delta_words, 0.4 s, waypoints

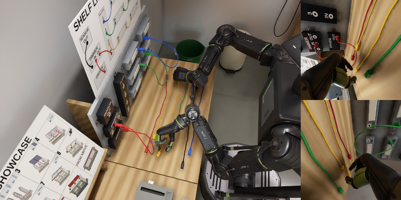R 126 1026 923, 18 71 69, -97 0 25, 10, tips 15 29 124, 15 64 125, 6 43 75, -10 40 66, -22 39 59. L 7 1026 482, -18 71 -69, 97 0 -25, 10, tips 15 -29 124, 15 -65 125, 6 -44 75, -10 -40 66, -22 -39 60. Base. Camera 1066, -4 80 60, 100 5 0

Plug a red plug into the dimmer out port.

R left 68 down 2 away 21 tipaway 0 open 1t500500500i499500500m500500500r500500500l501501500 L left 62 down 1 away 18 tipaway 0 open 1t500500500i500500500m500501499r500500499l500500500 B500500500
